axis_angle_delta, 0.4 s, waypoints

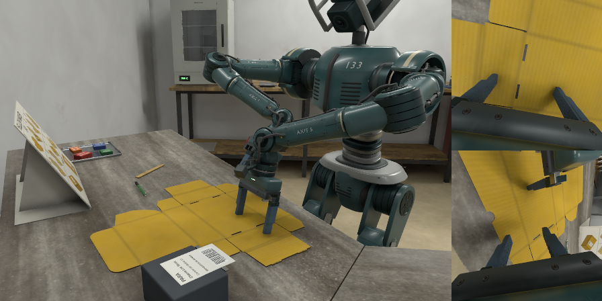R 414 -60 60, 64 -3 -77, 77 -4 64, 60. L 501 81 17, 23 -1 -97, -4 -100 0, 110. Base. Camera 1037 750 466, -54 -79 -30, -82 57 -1

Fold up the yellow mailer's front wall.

right position: -0.3 0.0 0.5; rotation: -0.01 1.00 0.07 8.9
left position: -0.3 0.1 -1.2; rotation: -0.17 0.61 -0.77 1.2
base: 0.0 0.0 0.0
